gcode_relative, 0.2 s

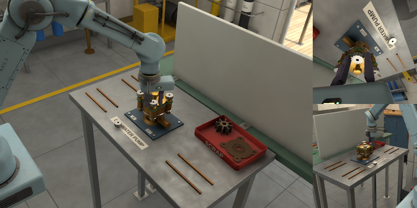R 534 -187 117, 0 0 -100, -89 45 0, 34. Base. Camera 31 -811 717, 52 61 -60, 78 -63 4

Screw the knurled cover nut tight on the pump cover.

G91 G1 X0.4 Y-5.8 Z0.0 A-0.1 B0.0 C23.1 S29.7
